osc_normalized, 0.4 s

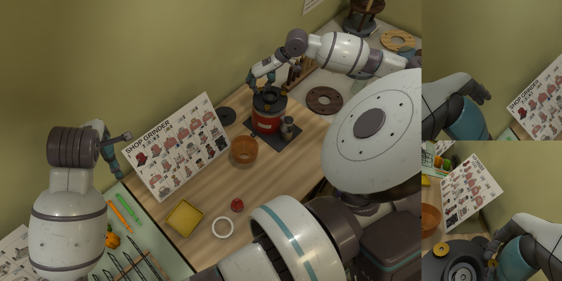R 720 -156 212, -1 4 -100, 47 88 3, 14, tips 23 41 153, 35 71 154, 6 80 155. L 517 480 509, 0 0 -100, -100 0 0, 119, tips 21 14 152, 30 -130 154, 6 -130 154. Base. Camera -4 361 1208, 51 -18 -85, -45 -89 -9

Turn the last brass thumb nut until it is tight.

[0.000, 0.000, 0.000, 0.000, 0.000, 0.000, 0.40, -0.017, -0.057, 0.003, -0.004, 0.047, 0.006, 0.020, 0.002, 0.000, 0.000, 0.000, 0.000, 0.000, 0.000, 0.000, -1.00, 0.000, 0.000, 0.000, 0.000, 0.000, 0.000, 0.000, 0.000, 0.000, 0.000, 0.000, 0.000]
